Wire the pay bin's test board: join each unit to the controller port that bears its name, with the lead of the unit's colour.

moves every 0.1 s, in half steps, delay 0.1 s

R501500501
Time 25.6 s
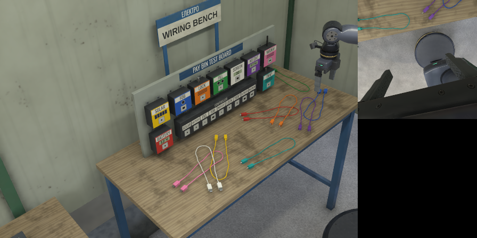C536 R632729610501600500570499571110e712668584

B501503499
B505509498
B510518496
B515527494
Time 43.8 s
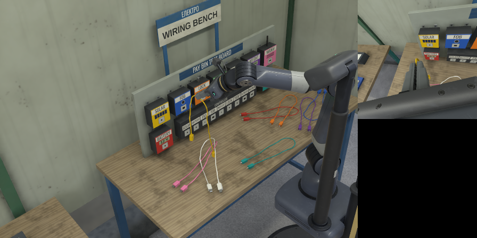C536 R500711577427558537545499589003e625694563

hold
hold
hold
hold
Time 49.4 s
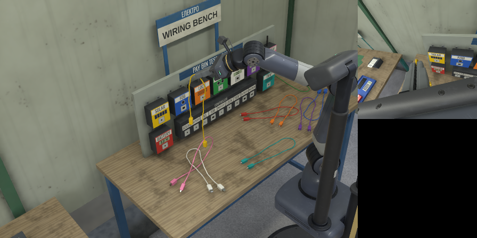C536 R501688578417547530534500594003e627694563

hold
hold
hold
hold
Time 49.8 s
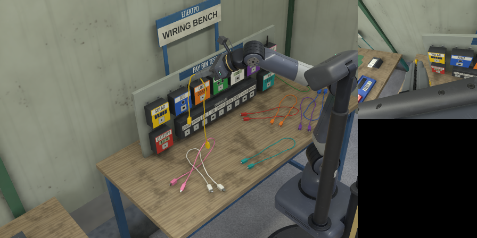C536 R501689578417547530534500594003e627694563

hold
hold
hold
hold
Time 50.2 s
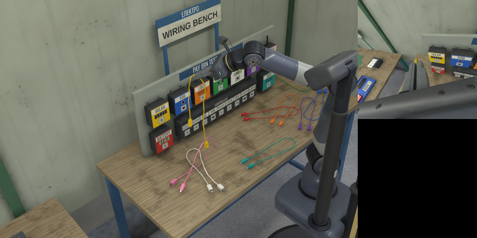C536 R501689578417547530534500594003e627694563

hold
hold
hold
hold
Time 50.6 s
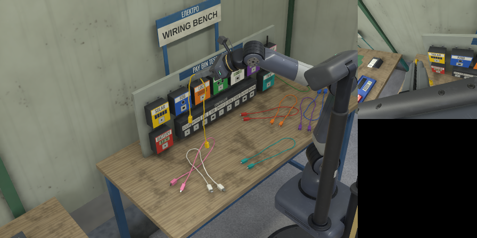C536 R501689578417547530534500594003e627694563

hold
hold
hold
hold
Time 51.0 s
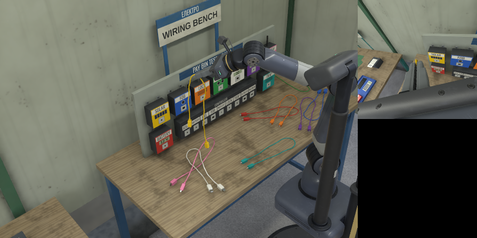C536 R501689578417547530534500594003e627694563

hold
hold
hold
hold
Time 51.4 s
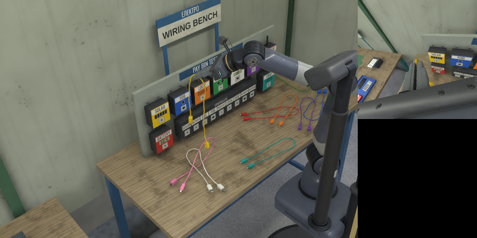C536 R501689578417547530534500594003e627694563

hold
hold
hold
hold
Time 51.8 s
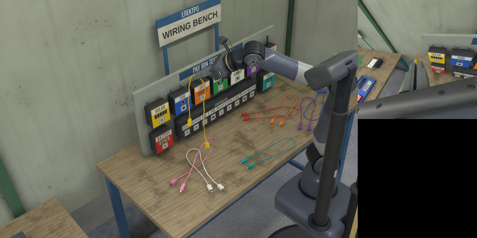C536 R501689578417547530534500594003e627694563

hold
hold
hold
hold
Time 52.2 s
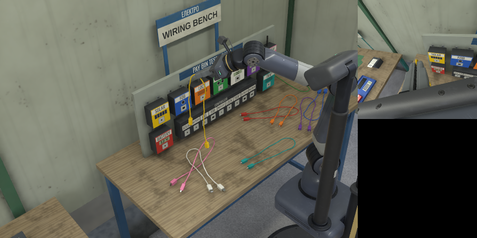C536 R501689578417547530534500594003e627694563

hold
hold
hold
hold
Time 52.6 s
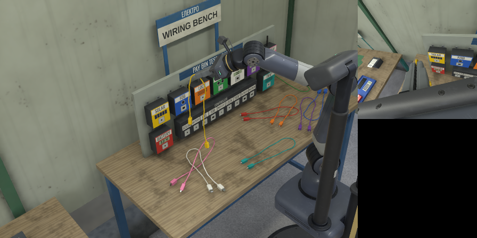C536 R501689578417547530534500594003e627694563

R503502487500498500500
R506504471500496500500
R509508451500494500500
R511512436500492500500
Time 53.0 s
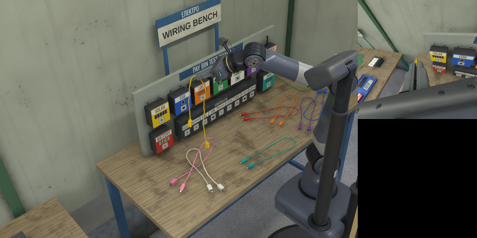C536 R501689575417547529533500595003e628694563

R513514428500490500500
R511514426500488500500
R511514426500490500500
R510514431498490499500
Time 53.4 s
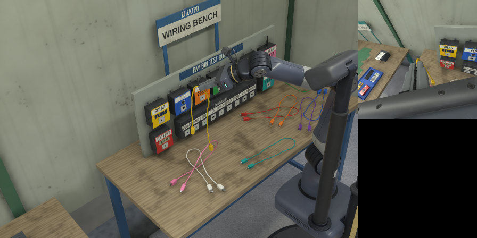C536 R503692557415547523525499597003e630694565

R509512445498492499500
R505506465500494500500
R503502484
R503500497
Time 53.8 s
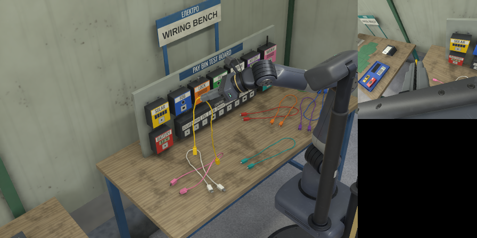C536 R504695547414547518520499598003e630694565

hold
hold
hold
hold
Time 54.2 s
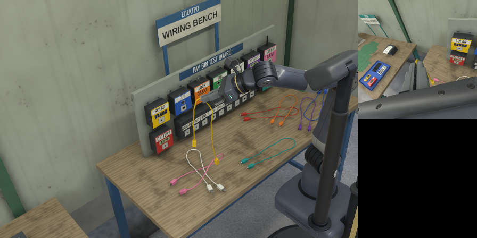C536 R504695546414547518520499598003e630694565

hold
hold
hold
hold
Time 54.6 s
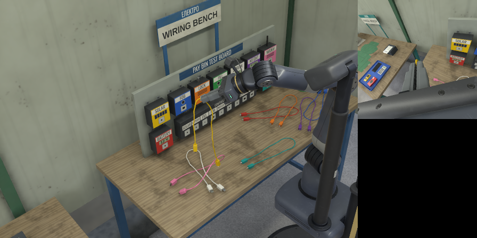C536 R504695546414547518520499598003e630694565

hold
hold
hold
hold
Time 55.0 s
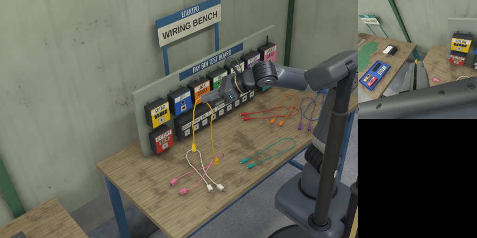C536 R504695546414547518520499598003e630694565

hold
hold
hold
hold
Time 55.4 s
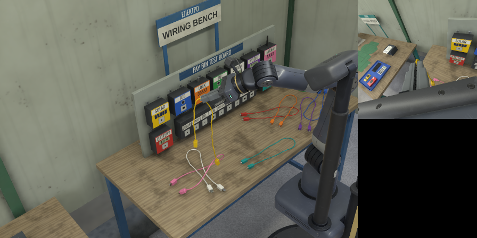C536 R504695546414547518520499598003e630694565

hold
hold
hold
hold
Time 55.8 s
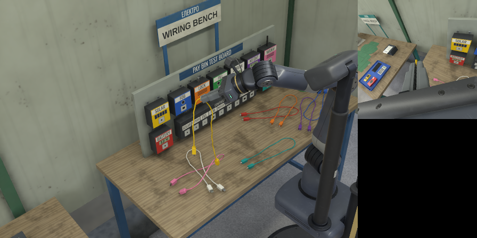C536 R504695546414547518520499598003e630694565

hold
hold
hold
hold
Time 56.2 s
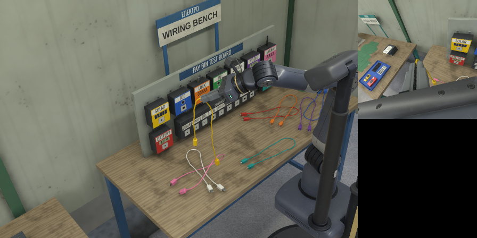C536 R504695546414547518520499598003e630694565

hold
hold
hold
hold
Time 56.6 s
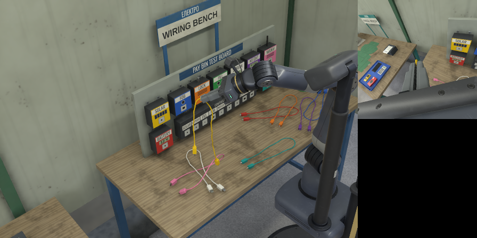C536 R504695546414547518520499598003e630694565

hold
hold
hold
hold
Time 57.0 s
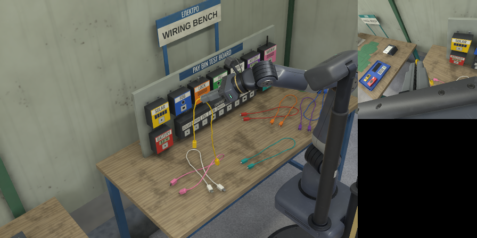C536 R504695546414547518520499598003e630694565

hold
hold
hold
hold
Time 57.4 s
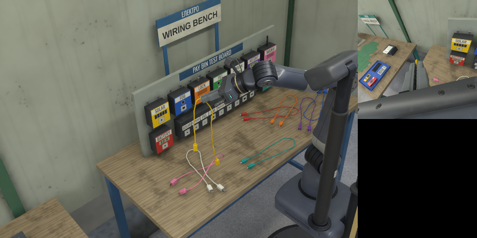C536 R504695546414547518520499598003e630694565

hold
hold
hold
hold
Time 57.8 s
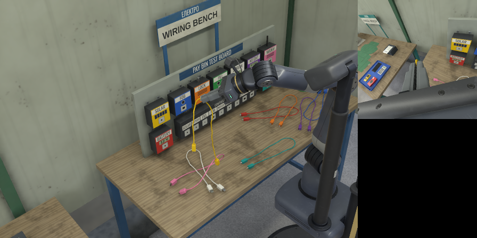C536 R504695546414547518520499598003e630694565

hold
hold
R497508513
R493518528
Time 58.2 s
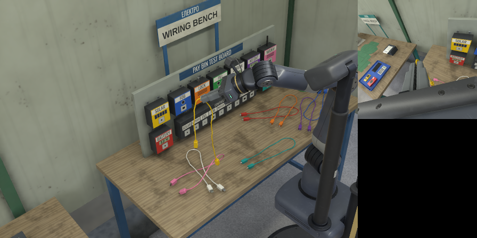C536 R504695546414547518520499598003e630694565

R489530545498500499500
R486540558
R482544563500500497500
R482544563500498497500
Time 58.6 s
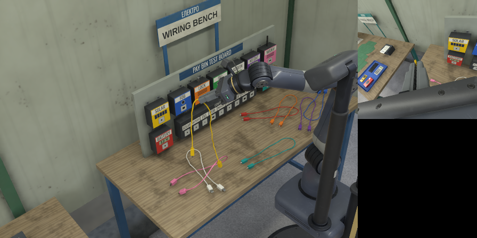C536 R501701555414548518520500598003e632694565

R479546560
R479546557500500497500
R475544549
R472544544500498497500
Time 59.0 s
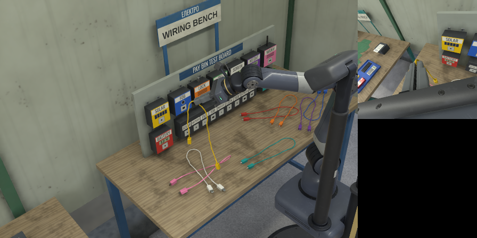C536 R496713570415550516519500598003e630694563

R468544539
R469542534
R468542533500500497500
R467540530
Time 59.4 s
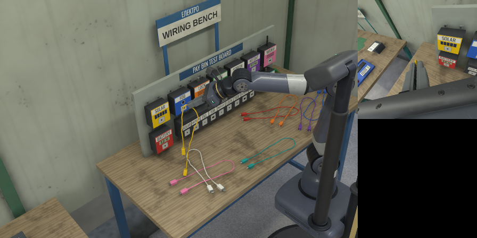C536 R490722577416551515518500598003e625694563

R472534524500498497500
R482522519
R491498511
R496472502
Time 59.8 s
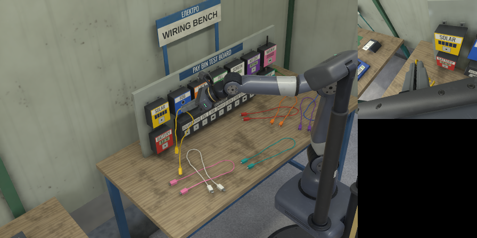C536 R484729583417553514517500599003e617694564

R498444499
R497424497
R497416497
R497418497
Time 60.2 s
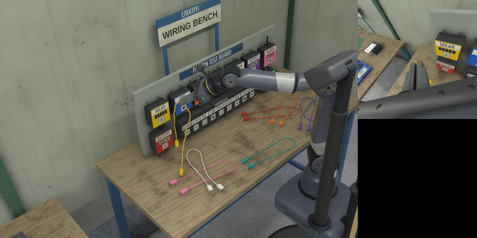C536 R483719583417553514517500599003e616694564

R498438499
R500458500
R500478500
hold
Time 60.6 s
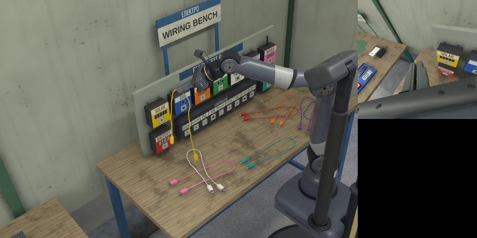C536 R482705582417553514517500599003e613695564

hold
hold
hold
hold
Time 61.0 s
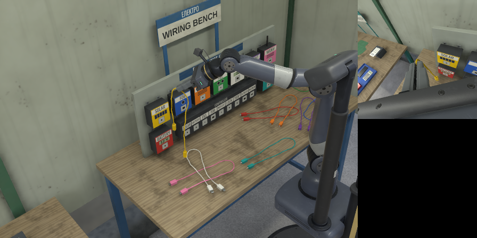C536 R482704582417553515517500599003e612695564

hold
hold
hold
hold
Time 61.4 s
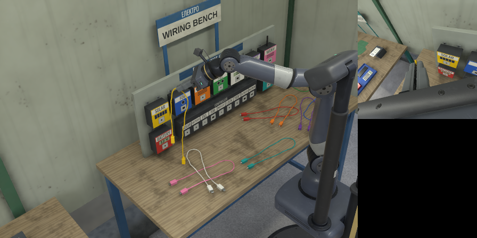C536 R482704582417553515517500599003e612695564

hold
hold
hold
hold
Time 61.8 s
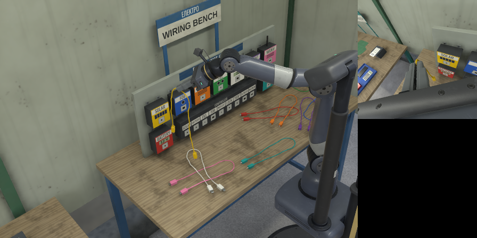C536 R482704582417553515517500599003e612695564

hold
hold
hold
hold
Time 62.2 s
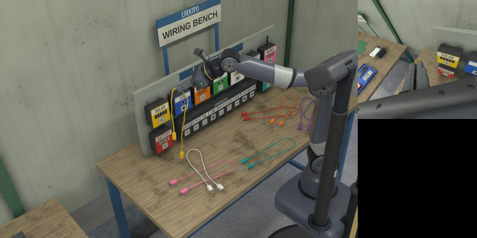C536 R482704582417553515517500599003e612695564

hold
hold
hold
hold
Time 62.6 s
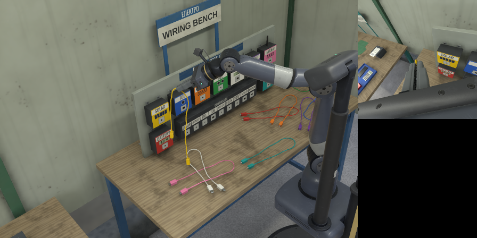C536 R482704582417553515517500599003e612695564

hold
hold
hold
hold
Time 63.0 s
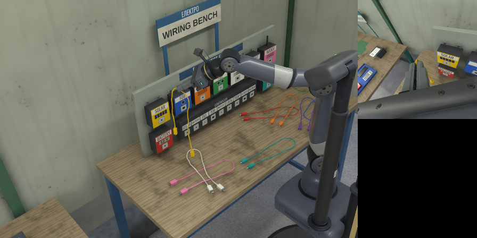C536 R482704582417553515517500599003e612695564

hold
hold
hold
hold
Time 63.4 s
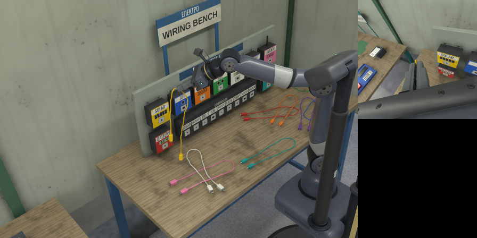C536 R482704582417553515517500599003e612695564

hold
hold
hold
hold
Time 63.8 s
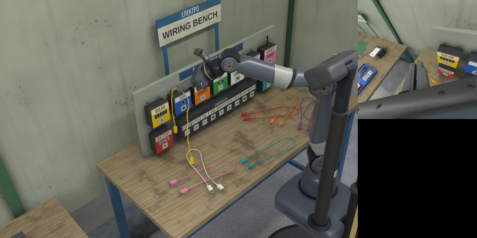C536 R482704582417553515517500599003e612695564

hold
hold
hold
hold
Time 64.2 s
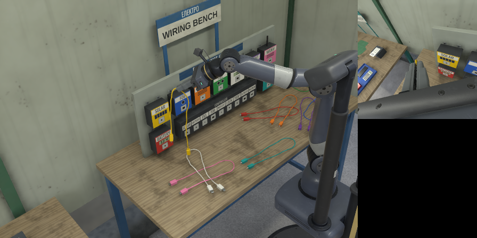C536 R482704582417553515517500599003e612695564

hold
hold
hold
hold
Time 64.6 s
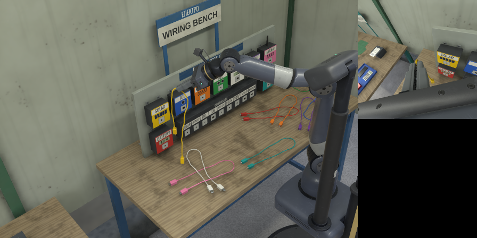C536 R482704582417553515517500599003e612695564

hold
R486500501500500503500
R466502503501500506500
R447506505501500506500
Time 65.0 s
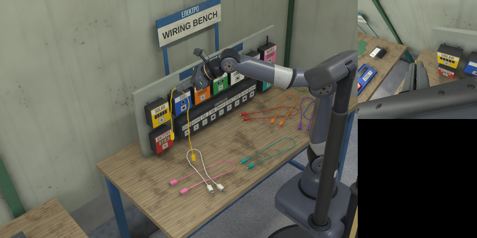C536 R481704582416553515517500599003e611695564

R434508505501500508500
R427510504502500510500
R427508504502500510500
R428508506501500511500
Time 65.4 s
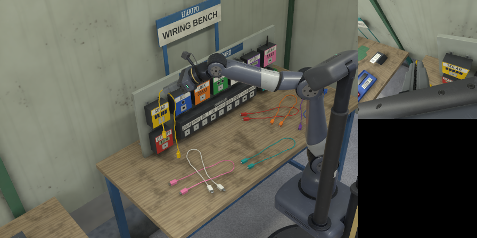C536 R464707583413547515517499599003e596699566

R428508506501500511500
R427508507501500508500
R431510502501500508500
R445524488501502506500
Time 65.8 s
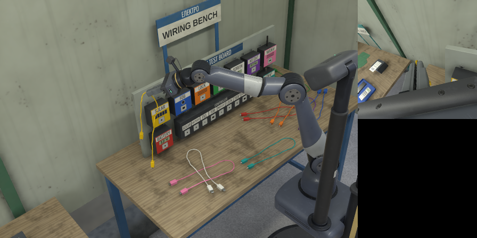C536 R450709585411542516517500599003e584703567

R467540470500502500500
R496552455499504494500
R519560446499504489500
R530560439497504487500
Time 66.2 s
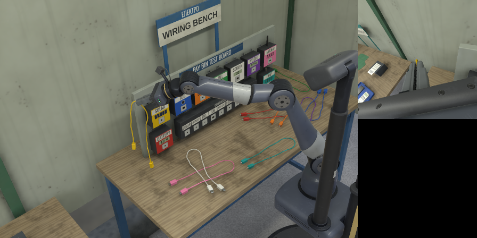C536 R442719578411543518519499598003e578706564

R530562442496504486500
R530564442496504486500
R530566442497506485500
R533568441499506486500
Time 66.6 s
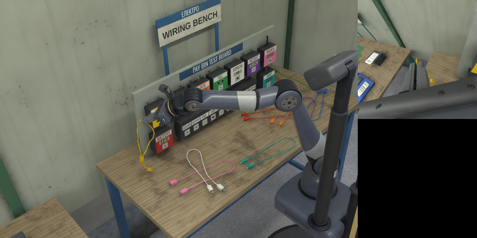C536 R447731566416551519522500598003e581705560

R534572440497506485500
R537576442496508486500
R538580441496510486500
R540580439496510483500
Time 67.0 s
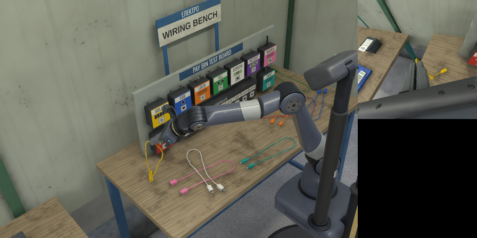C536 R455750551424561523528500596003e582705554

R540580439496510483500
R540582442494510485500
R541582441494510485500
R540580445494510485500
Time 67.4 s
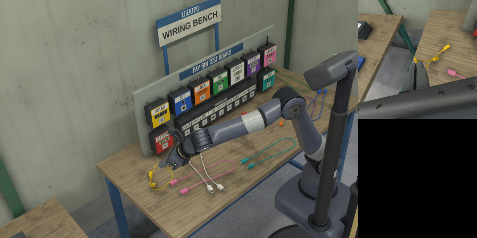C536 R462766539432569525535499594003e580706549

R542582449494512485500
R544582456494512485500
R547584461493512484500
R546582466491512485500
